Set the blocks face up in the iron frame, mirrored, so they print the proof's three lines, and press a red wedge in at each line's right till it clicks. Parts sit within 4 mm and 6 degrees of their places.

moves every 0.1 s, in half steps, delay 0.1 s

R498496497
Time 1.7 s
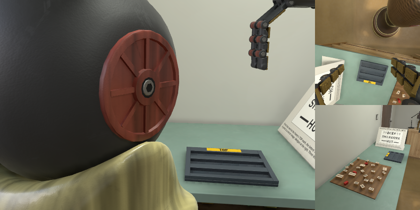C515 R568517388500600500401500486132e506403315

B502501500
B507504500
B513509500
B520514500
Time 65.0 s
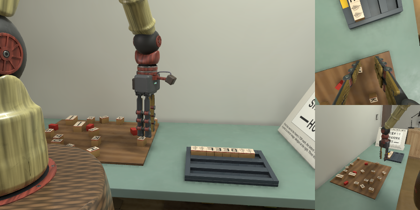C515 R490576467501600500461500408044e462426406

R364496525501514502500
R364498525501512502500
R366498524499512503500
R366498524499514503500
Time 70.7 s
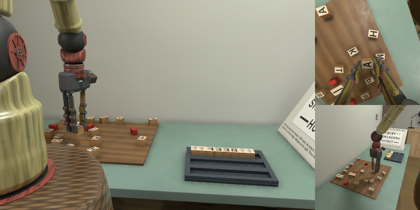C515 R433575474499600500447499415033e435423408

R630498457501482497500
R630498457501482497500
R630496457501484497500
R630498457498484497500
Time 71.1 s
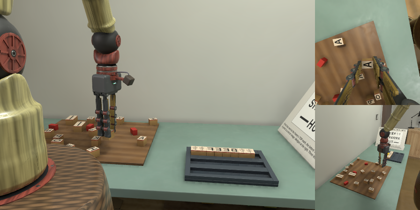C515 R464575463498600501460500408033e449422403

R630498457498484497500
R630498457498484497500
R630498457501484497500
R628500458501484497500
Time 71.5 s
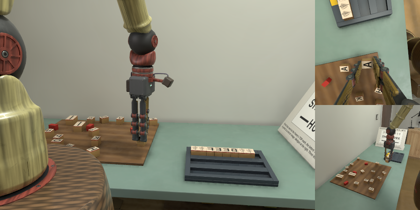C515 R492575454498600500471500404033e462422399

R627502459500484496500
R617506462498484497500
R604508468499486498500
R580510474499490498500
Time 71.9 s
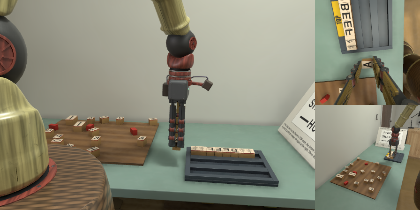C515 R516576446499600500481500402033e476425396

R556508481501492497500
R531504489
R512500493
R503498498499500498500
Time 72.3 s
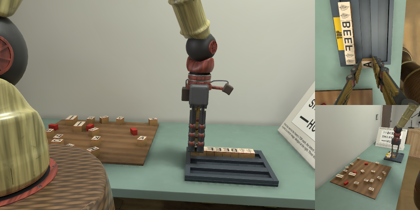C515 R529578442499600500487500401033e483428395

hold
hold
hold
hold
hold
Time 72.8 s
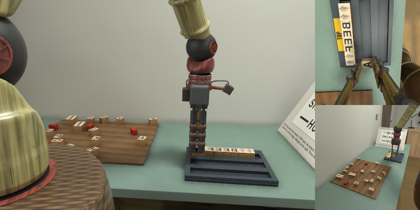C515 R530579442499600500487500401033e484428395

R496496498
R494496497
hold
hold
hold
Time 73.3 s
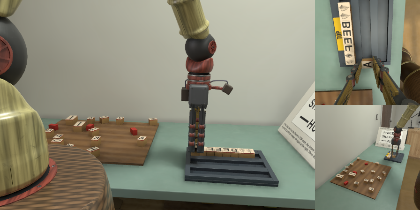C515 R529578442500600500487500401033e483428395

R500508500
R498518501
R498524501
R500520500
R498518497
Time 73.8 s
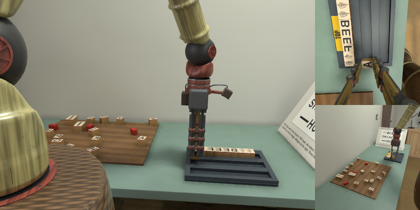C515 R529582443499600500487500401033e485430397

R498516497
R496512498
R496508498
hold
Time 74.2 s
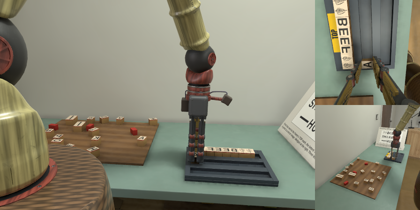C515 R529587442499600500487500401033e487433398

hold
R499498498500500500511
hold
hold
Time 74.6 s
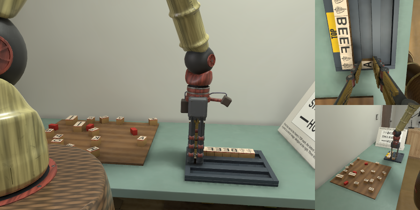C515 R529587442500600500487500401033e487433398

hold
hold
hold
R496494498
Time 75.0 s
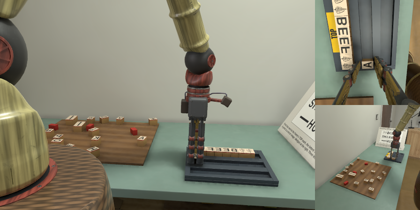C515 R529587442499600500487500401044e487433398

R496484498
R496472498
R488454500
R472444504500502500500
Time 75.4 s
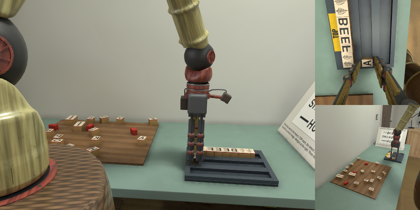C515 R529584442499600500487500401044e486432397

R440452512500508500500
R405468516500512500500
R380484521500512500500
R371492524500514500500
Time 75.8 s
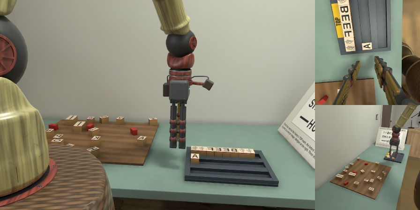C515 R517576445500600500482500402044e476424395

R366498524500514500500
R368498523501514502500
R368498523499514503500
R368496523499514503500
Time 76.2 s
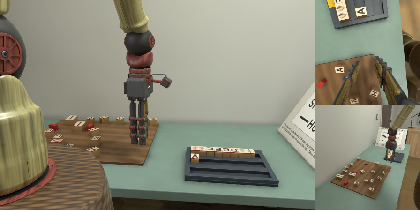C515 R489575451501600500472500404044e461421396

R366498524502514503500
R366498524502516503500
R366500524501516502500
R369504525501514502500
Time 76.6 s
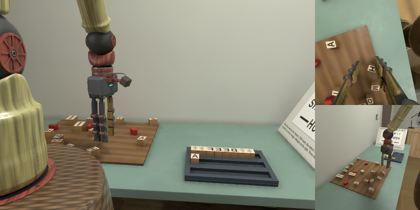C515 R457575457501600500460500408044e447420399

R379508522500512504500
R393510518500512504500
R418510515
R442508511502506503500
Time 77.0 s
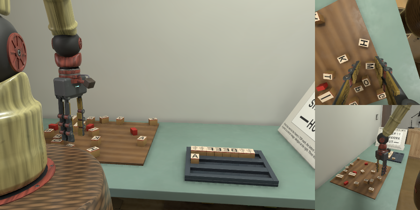C515 R432578462501600500452500412044e435421403

R469504506
R487500501
R498500501
hold
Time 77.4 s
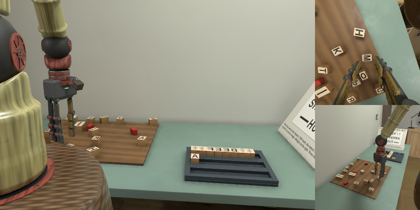C515 R425579463500600500451500413044e431423404

R502498499
hold
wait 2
R503498498
R506498499
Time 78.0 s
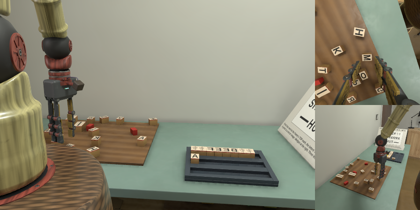C515 R425579463500600500451500413044e431423405

hold
hold
hold
R499510498
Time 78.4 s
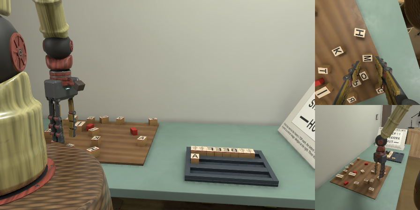C515 R426579463500600500451500413044e431423405

R499524498
R501532497
R502530499500500500500
R502520499
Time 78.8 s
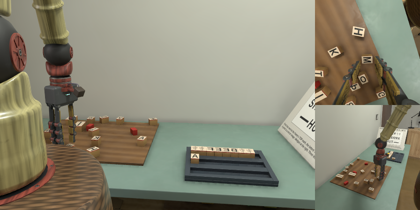C515 R426585463500600500451500413044e431426408

R502510499
hold
hold
R501498497500500500480
hold
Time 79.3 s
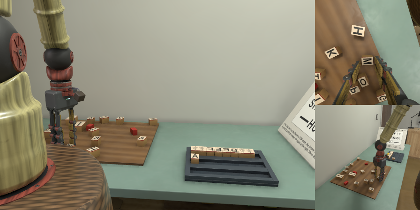C515 R426587464500600500451500413044e431428410

hold
hold
hold
hold
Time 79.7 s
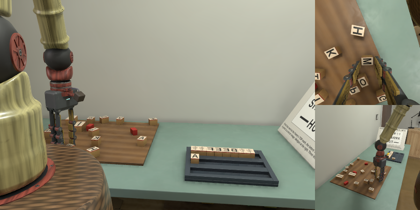C515 R426587464500600500451500413040e431428410

hold
hold
hold
hold
R502486499
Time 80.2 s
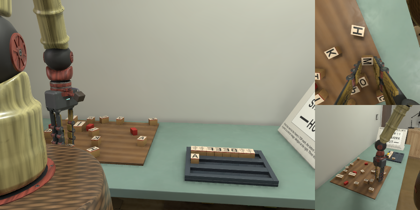C515 R426587464500600500451500413033e431428410

R503472498
R503452498500502500500
R510442497500506500500
R533452493500522500500
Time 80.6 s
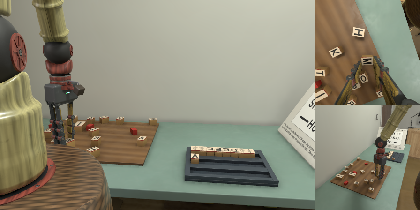C515 R426582463500600500450500413033e431425407

R562470487498542501500
R596486482498566501500
R623492477499584498500
R635496473501592497500
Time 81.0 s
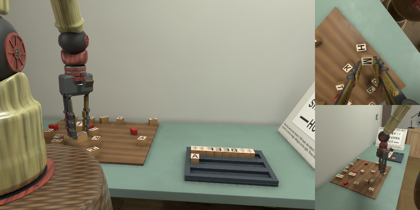C515 R438575461499600500427499432033e438420401

R635498470501596497500
R635498470498596497500
R636498472498596497500
R636498475498596497500
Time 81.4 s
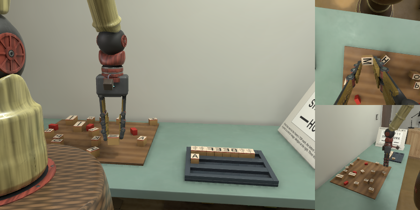C515 R470575455499600501400499503033e451420398

R635498473498596497500
R635498473498596497500
R635498473498596497500
R635500473498594497500
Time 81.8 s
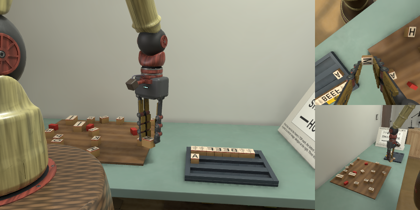C515 R500575449499600500427499568033e465422396

R632504472498592497500
R621508474498586497500
R608508479500578496500
R585508483500560496500
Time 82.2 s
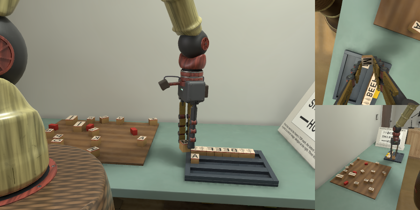C515 R527577443499600500484500599033e480426395

R559508486500542496500
R532506491499524498500
R514500496499512498500
hold
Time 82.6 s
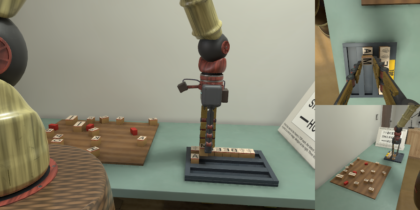C515 R538579441499600500511501599033e488430394

R500496500
R499496498502500499500
hold
hold
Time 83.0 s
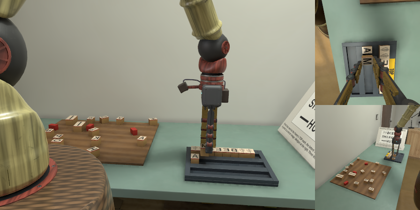C515 R539579441500600500513500599033e488430394

hold
hold
R495498499
R495496499
hold
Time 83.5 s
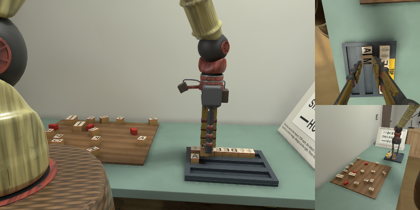C515 R538579441500600500513500599033e488430394

Re509500511
hold
hold
R496508498
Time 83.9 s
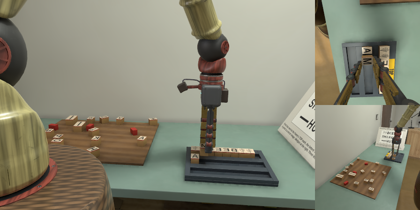C515 R538579441500600500513500599033e488430395

R495518499
R495522499
R497520499
R499520498
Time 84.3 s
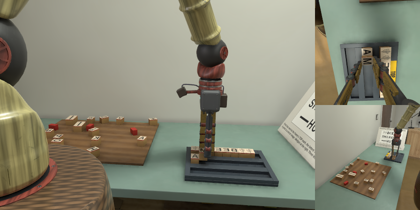C515 R538583441500600500513500599033e489432396

R498516497
R496512498
R496508498
hold
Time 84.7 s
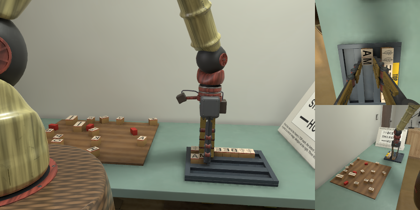C515 R537587441500600500513500599033e491434397

hold
R499496498500500500511
hold
hold
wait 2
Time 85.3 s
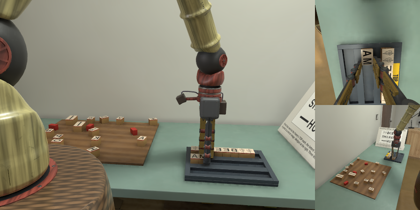C515 R537587441500600500513500599034e491435398

hold
hold
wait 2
R499486498
R497472499
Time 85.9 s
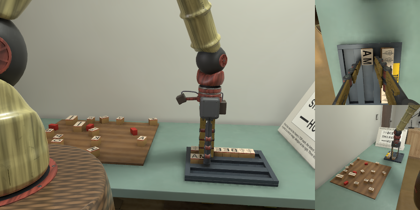C515 R537587441500600500513500599044e491435398

R488454503
R470446508
R439452522
R405468536
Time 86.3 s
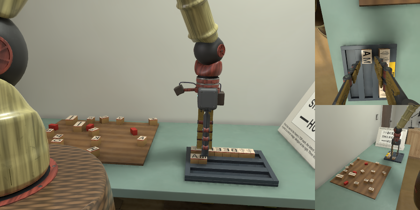C515 R535579442501600500513500599044e486429395

R383484545498498501500
R374494550
R371498552501498502500
R371498552501498502500
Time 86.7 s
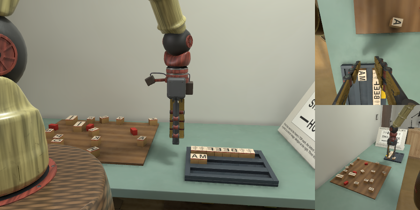C515 R512575452501600499512501599044e473425399

R371496549501498502500
R369498548
R370498550501498502500
R369498553
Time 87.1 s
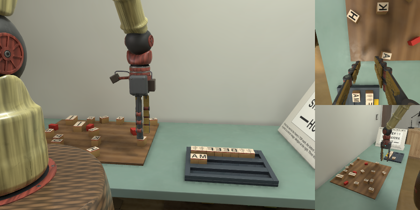C515 R488575462501600499511501599044e459424404

R369498553502498503500
R370498550
R371498552502498503500
R370496555501498502500
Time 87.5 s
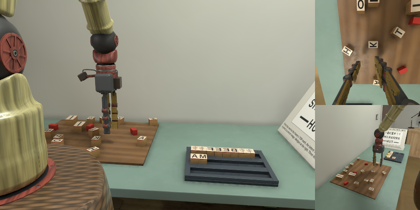C515 R457575475501600500509500600044e446425410

R371498552
R371498552501498502500
R371502552
R373504553502498503500
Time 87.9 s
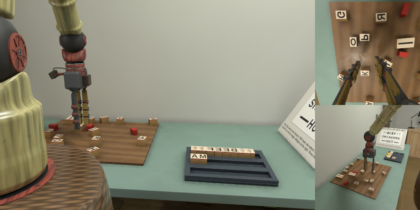C515 R429575487502600499508501600044e432429416

R382508548
R397510541502498503500
R421508532
R446508522
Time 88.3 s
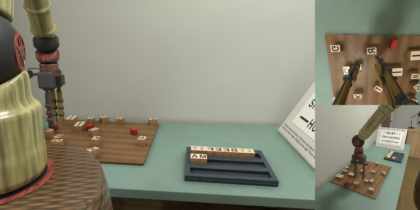C515 R403577497501600500506500600044e419435423

R470504513
R488500507
hold
hold
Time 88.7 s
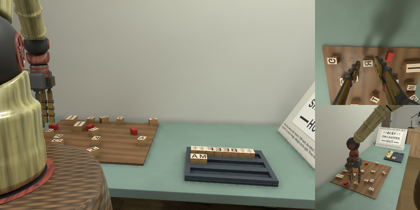C515 R395579501501600500506500600044e415439425

R502498499
hold
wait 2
R505496497
hold
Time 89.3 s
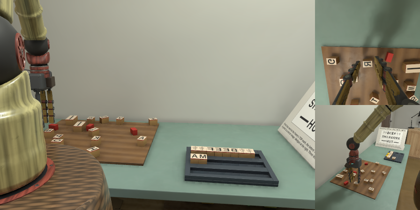C515 R395579501500600500506500600044e415439425

hold
hold
R503510498
R504524500
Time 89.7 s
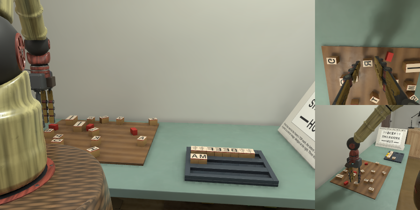C515 R395579501500600500506500600044e416439425

R504532500
R502528499
R501520497500498500500
R501510497
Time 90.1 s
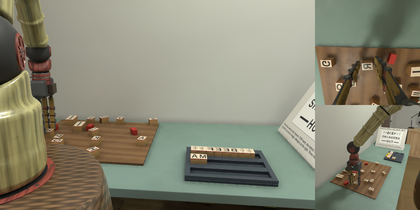C515 R396585501500600500506500600044e415443428

R502502499
hold
hold
R503496498500500500480
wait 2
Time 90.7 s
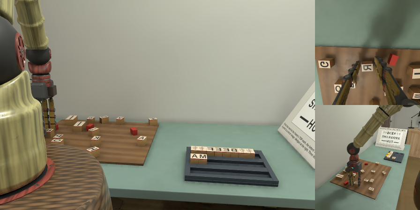C515 R396587501500600500505500600044e415444429

hold
hold
hold
hold
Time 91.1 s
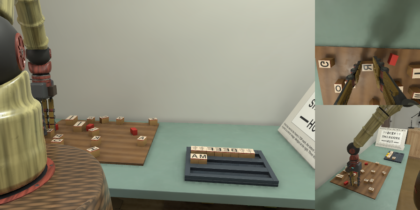C515 R396587501501600500505500600034e415444429

hold
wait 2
R501486497
R501472497
R503452498
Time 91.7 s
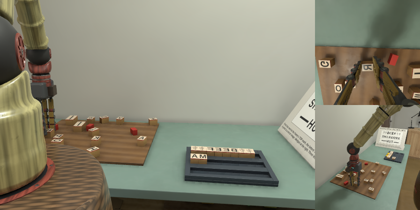C515 R396586501501600500505500600033e415443428

R510444497500496500500
R531452486500482500500
R561468474498466501500
R595482461498448501500
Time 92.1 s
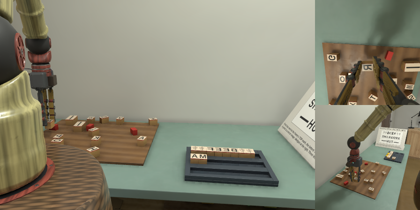C515 R397578501501600501503499600033e417437424

R618492452498434501500
R628496449500426500500
R629496448500422500500
R628498446499422498500
